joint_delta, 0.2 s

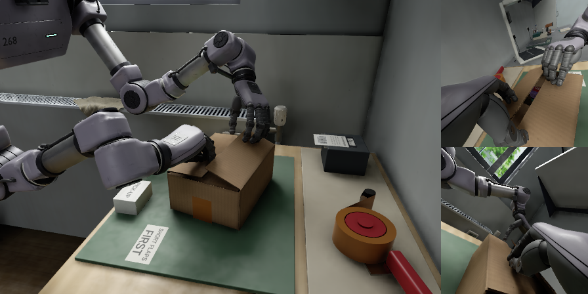R joints 9 -3 111 66 -77 -56, 503 -37 860, 26 61 -75, 29 69 67, 0, tips 13 46 123, 21 52 126, 5 52 126, -11 51 121, -28 47 107. L joints 32 -8 94 32 -100 -24, 573 89 873, -15 -25 -96, -70 71 -8, 60, tips 15 -10 124, 24 -82 125, 5 -89 125, -14 -84 122, -36 -84 109. Torso joints 372. Base. Camera 708 -617 1182, -23 87 -44, 97 26 0

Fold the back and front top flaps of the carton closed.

R496501505502505494500t502507498i500495498m500497498r500501500l499505501 L497498496498493502485t500502500i500503500m500507501r500499500l500498500 B500500500
